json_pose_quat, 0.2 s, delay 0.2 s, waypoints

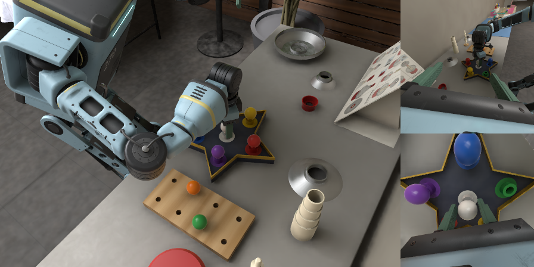R 491 -127 65, 0 0 -100, -41 91 -1, 48. L 541 197 329, 8 -93 -35, -95 4 -32, 110. Base. Camera 603 -795 838, -19 62 -76, 98 20 -8
{"right": {"position": [0.491, -0.127, 0.065], "rotation": [0.000, -0.209, 0.978, -0.003], "gripper": 0.048}, "left": {"position": [0.541, 0.197, 0.329], "rotation": [0.309, 0.501, -0.650, 0.481], "gripper": 0.110}, "base": [0.000, 0.000, 0.000]}

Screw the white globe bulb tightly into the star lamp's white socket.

{"right": {"position": [0.492, -0.126, 0.065], "rotation": [0.001, -0.431, 0.902, -0.002]}, "base": [-0.001, 0.000, 0.000]}
